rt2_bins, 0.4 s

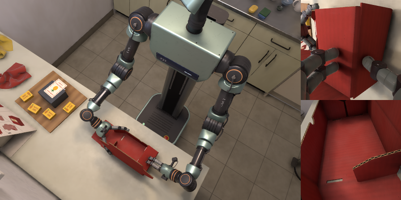R 504 -91 50, 1 88 -47, 99 -8 -12, 126, tips 0 -82 141, 12 78 144, -12 79 143. L 510 130 81, -2 -81 -59, 1 59 -81, 34, tips 0 25 145, 12 -25 146, -12 -25 146. Base. Camera 715 147 1244, -40 -17 -90, -53 84 8

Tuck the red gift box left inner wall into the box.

0 128 128 128 128 128 128 0 128 128 128 128 128 128 128 128 128 128 124 115 170 126 128 206 128 127 127 128 131 127 128 131 127 128 128 128
